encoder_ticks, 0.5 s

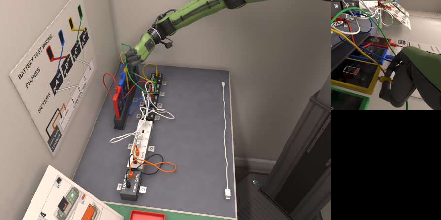R joints -21 63 47 44 -6, 376 -685 171, 68 -55 -48, 65 76 6, 2, tips 17 34 106, 19 57 108, 7 45 63, -10 43 56. Torso joints 866. Base. Camera 789 108 824, -42 -54 -73, -79 61 0
1808,2762,2582,2550,1975,2,17,34,106,19,57,108,7,45,63,-10,43,56,866,0,0,2048

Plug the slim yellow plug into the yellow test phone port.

1809,2761,2580,2549,1973,0,19,50,98,22,42,99,7,45,63,-10,43,56,866,0,0,2048
